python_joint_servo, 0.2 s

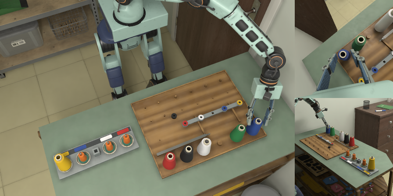R joints -32 61 4 61 -36 50 -99, 681 307 104, 41 -20 -89, -43 -90 0, 54. Torso joints 406. Base. Camera 993 -283 1221, -45 17 -87, 38 93 -2
arm.servo_j([-0.560, 1.061, 0.071, 1.063, -0.629, 0.864, -1.736])
arm.gripper.move(0.054)
torso.move(0.406)
base.move(0.000, 0.000, 0.000)

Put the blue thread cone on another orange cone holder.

arm.servo_j([-0.558, 1.059, 0.072, 1.070, -0.631, 0.856, -1.741])
arm.gripper.move(0.033)
